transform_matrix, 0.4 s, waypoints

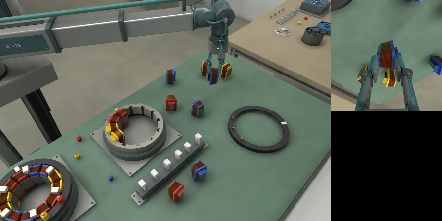R 600 686 143, 1 0 -100, -68 -73 -1, 29. Base. Camera 1066 -15 767, -51 47 -73, 69 73 -1
matrix: 0.734 -0.680 0.005 0.600 -0.680 -0.734 0.002 0.686 0.002 -0.005 -1.000 0.143; gripper: 0.029
base: 0.000 0.000 0.000

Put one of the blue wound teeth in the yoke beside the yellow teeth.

matrix: 0.958 -0.286 0.006 0.595 -0.286 -0.958 0.000 0.525 0.006 -0.002 -1.000 0.191; gripper: 0.001
